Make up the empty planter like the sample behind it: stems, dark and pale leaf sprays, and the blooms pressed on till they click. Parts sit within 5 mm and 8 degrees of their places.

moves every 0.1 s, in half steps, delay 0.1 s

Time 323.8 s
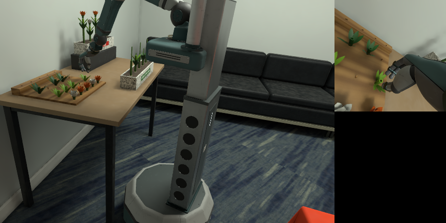C524 R382606606500600500413500549021t515529625i524565626m506565625e449478573

hold
R500500500
hold
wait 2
R502514500
R502528500
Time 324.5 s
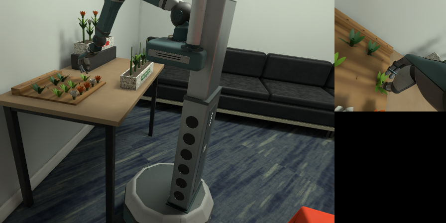C524 R382607606500600500413500549021t515529625i524565626m506565625e449479573

R500534500
R500530500
hold
R502506500
Rt500498500
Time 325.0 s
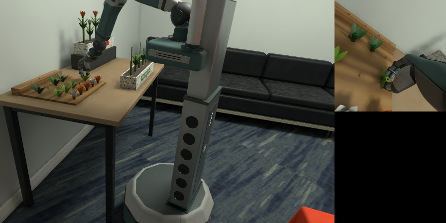C524 R382612606500600500413500549019t515530625i524564625m506564625e448484574

Ri500501500
R500502500t500504500i500495500m500495500
hold
Rt500505500i500495500m500495500
Rt500505500i500494500m500495500
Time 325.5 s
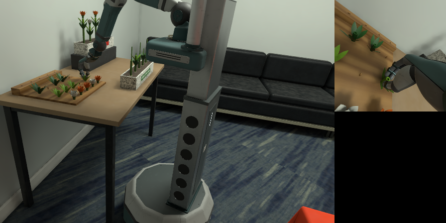C524 R382613606500600500413500549012t515534625i524560626m506560625e448484574

Rt500505500i500495500m500495500
Rt499500500i500494500m500497500
Rt500503499i500498499m500498499
Rt501508497i499498498m500497498
R500496500t501511497m500497498
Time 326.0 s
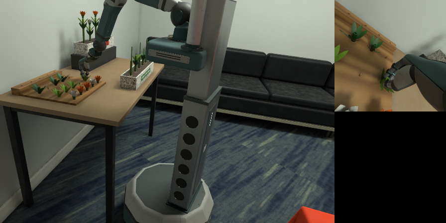C524 R382613606500600500413500549006t515535625i524555625m506557626e448484574

R502474502i499497499
R508450507m500496498
R528432523500506500500t501507498i499495499m500495498
R548424541500512500500
R565428553500516498500
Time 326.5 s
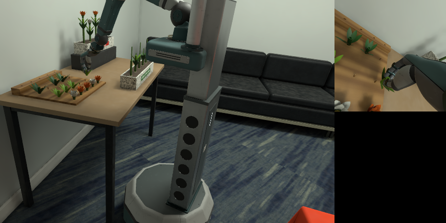C524 R387600611499600500415499553005t516537624i524556626m507557626e453472574

R575436561500516498500
R578446567500518498500
R581450568500520500500
R583454570500520500500
R583456572500520498500
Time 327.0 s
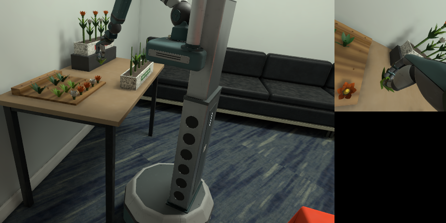C524 R407585627499600500425499566005t516537625i524556626m507557626e467458580

R585458571500520498500
R585458571500522500500
R585458571500522500500
R584456574500522500500
R584456574500520498500
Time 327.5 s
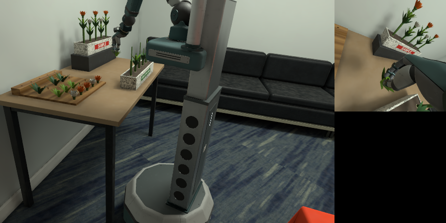C524 R428574646499600500439500579005t516537625i524556626m507557626e481450584

R584458574500520498500
R584458574500520500500
R584460574500520500500
R584462576500520500500
R584468574500520500500
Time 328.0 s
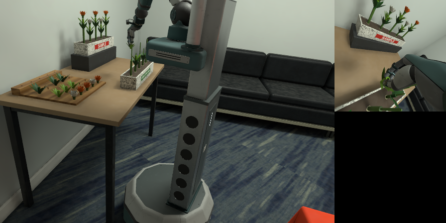C524 R447564662500600500453500588005t516537625i524556626m507557626e490446586

R579474569502518500500
R568484559502514500500
R550494542500510500500
R535500529500508500500
R522502516
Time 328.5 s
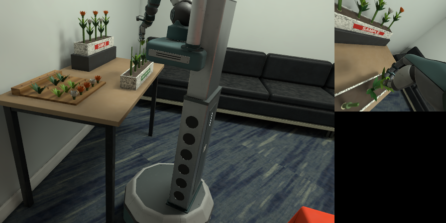C524 R464559678500600500467500594005t516537625i524556626m507557626e499447591

R512502510
hold
R502500502500500500500
hold
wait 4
R502510500502502502500
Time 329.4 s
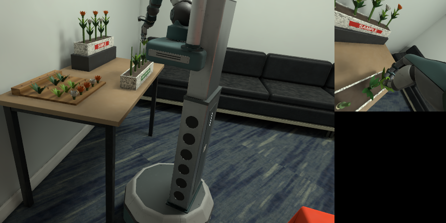C524 R465560679500600500467500594005t516537625i524556626m507557626e499447592

R502518498505502503500
R502520498505502503500
R500516498
R500516498502502502500
R500516498
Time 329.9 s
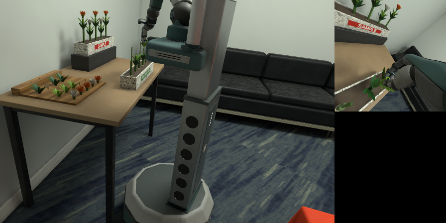C524 R466564679498600503469497595005t516537625i524556626m507557626e499449593

R500516500
R500514500
hold
hold
hold
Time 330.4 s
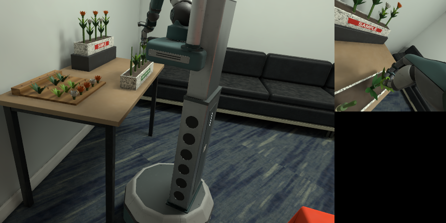C524 R466567679498600503469496595005t516537625i524556626m507557626e499450594

hold
hold
R500526500t500504499i500498499m500498499
R500548500t500499500i500499500m500499500
R500554500t500498500i500502500m500502500
R500542500t500496500i500505500m500504500
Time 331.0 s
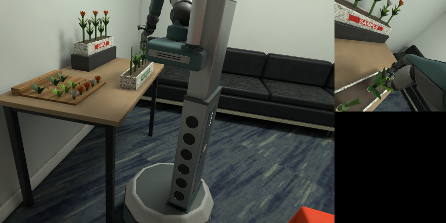C524 R466574679498600503469496595008t515535625i524557626m507558626e497455598

R502524500t500493500i500510500m500509500
R500508500m500507500
Rt500497500i500504500m500504500
R500498498t499497500i500502500
R500480500t499496500
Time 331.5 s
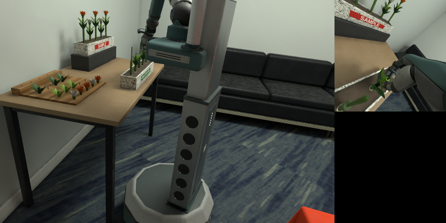C524 R466577679498600504469496595019t516531624i524564625m507565626e497457599

R500460502i500502500
R501456504500498498500t500499500
R502466508499496496500i500499500
R501480516501494494500t500501500i500499500
R502490518501492494500
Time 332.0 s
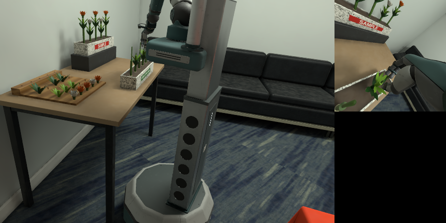C524 R466569680499600503467497594022t515528624i524565625m507565626e498452596

R501498516501492494500
R501500516503492493500
R503504516502490491500
R503506514502490491500
R501510512500490492500
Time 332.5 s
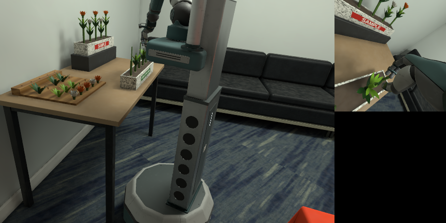C524 R467569684506600505460498591022t515529624i524565625m507565626e498454598

R501510514500490492500
R501512514502488489500
R501514512502488491500
R500514510502488491500
R500514508503490493500
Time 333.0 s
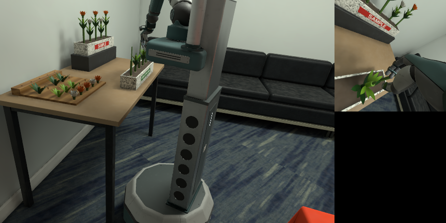C524 R467572688513599507450501587022t515529624i524565625m507565626e498458600

R499516506501492494500
R497520505501492494500
R491520506501492496500
R483522506502494498500
R470514504500494498500
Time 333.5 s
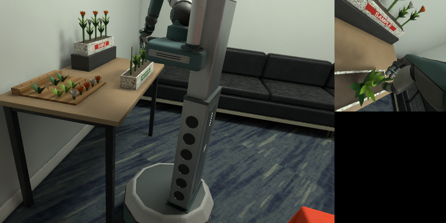C524 R466577690518598509444503583022t515529624i524565625m507565626e496463603

R462504502500492500500
R461500492500492500500
R466500485500494500500
R476500485500496500500
R485498489
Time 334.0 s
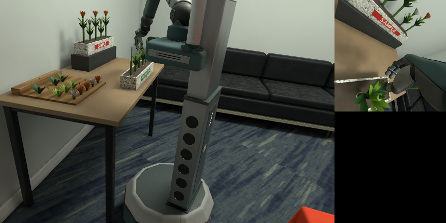C524 R458578688518598510439503579022t515529624i524565625m507565626e492465603

hold
R498500498500500500500
hold
hold
hold
R502476508
